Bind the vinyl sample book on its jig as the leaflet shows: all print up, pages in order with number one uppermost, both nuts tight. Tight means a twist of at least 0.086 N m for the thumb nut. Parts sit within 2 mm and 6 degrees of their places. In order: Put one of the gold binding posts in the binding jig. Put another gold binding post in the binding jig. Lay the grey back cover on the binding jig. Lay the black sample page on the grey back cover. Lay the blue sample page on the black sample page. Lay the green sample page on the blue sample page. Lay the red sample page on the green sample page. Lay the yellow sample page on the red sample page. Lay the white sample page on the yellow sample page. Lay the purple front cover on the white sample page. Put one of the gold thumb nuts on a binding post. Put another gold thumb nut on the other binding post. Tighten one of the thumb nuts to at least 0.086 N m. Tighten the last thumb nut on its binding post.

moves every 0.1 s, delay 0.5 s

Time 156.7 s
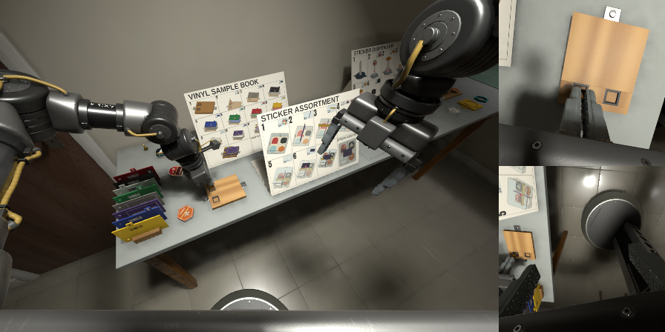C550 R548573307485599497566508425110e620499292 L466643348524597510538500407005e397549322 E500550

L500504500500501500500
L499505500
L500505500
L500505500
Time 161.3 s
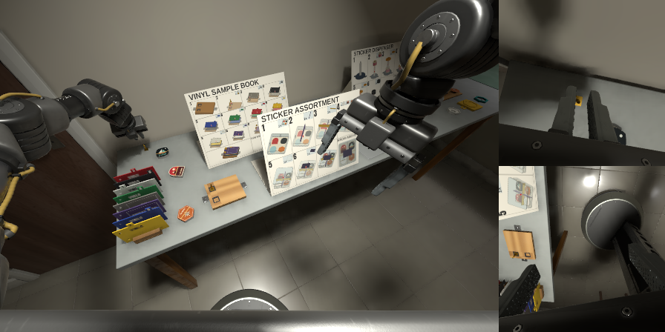C550 R548573307485599497566508425110e620499292 L380639405480588543591500541016e389557318 E500550

L501520499
L501516499
L501510500500500500484
hold
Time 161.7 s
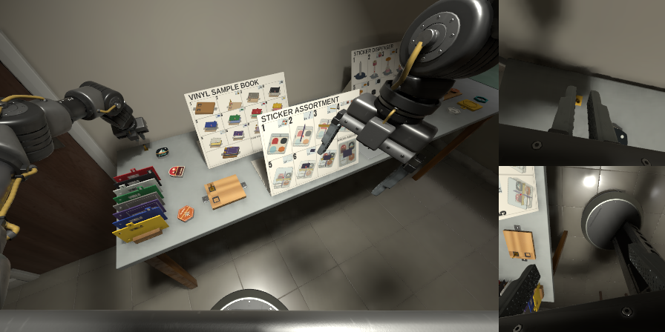C550 R548573307485599497566508425110e620499292 L381643405480588543591500541016e390560318 E500550

L500500500
hold
L499496500
L499489500
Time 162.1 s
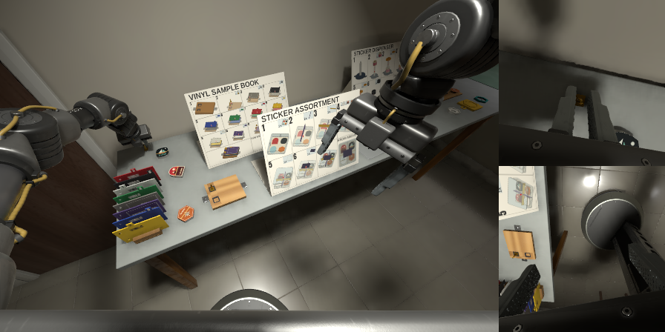C550 R548573307485599497566508425110e620499292 L381650405481588543591500541013e392564318 E500550

L504480497499503500500
L512472491498507500500
L523475482496512500500e482473491
L535488473495517500500
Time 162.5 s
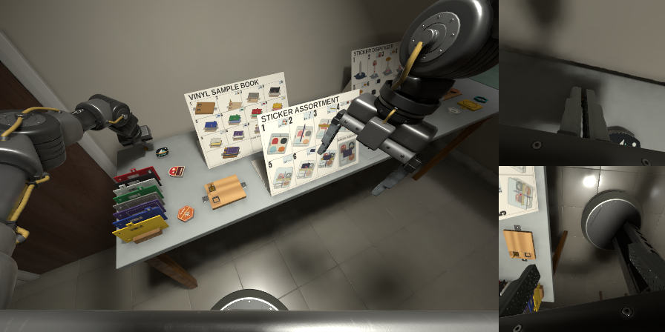C550 R548573307485599497566508425110e620499292 L381650405481588543591500541005e392565318 E500550

L542498468494519500500
L545501467495520499500
L545502466495521499500
L545501466496521499500e493493495
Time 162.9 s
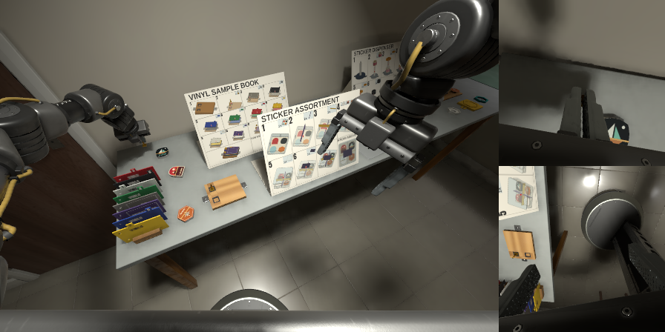C550 R548573307485599497566508425110e620499292 L386639401485589542595501532005e385555315 E500550

L545500466497521499500e494493495
L545501467497521498500e497497498
L545502466497521498500e499498499
L545501466498521498500
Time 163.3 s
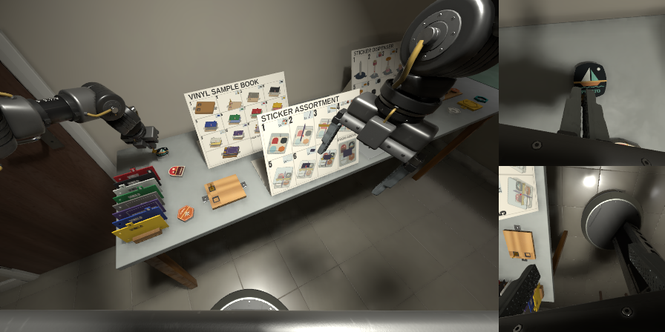C550 R548573307485599497566508425110e620499292 L403639389495592539600503506005e380552312 E500550

L545501465499521498500
L545500467500521498500
L545501467500521498500
L545500466501521497500e509501507
